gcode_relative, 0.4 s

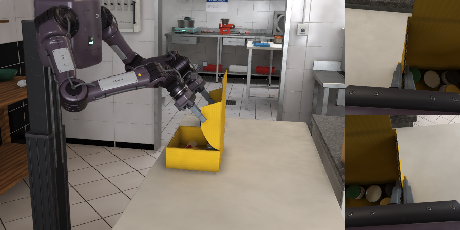R 616 -141 208, 68 2 -73, 3 -100 0, 3. L 616 138 208, 68 -1 -73, -2 -100 0, 2. Base. Camera 795 -1591 627, -19 94 -27, 98 20 1

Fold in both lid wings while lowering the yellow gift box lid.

T1 G91 G1 X-23.9 Y6.4 Z-15.8 A0.9 B-11.8 C-3.8 S0.0
T2 G91 G1 X-23.8 Y-6.7 Z-15.8 A-0.9 B-11.5 C4.0 S0.0
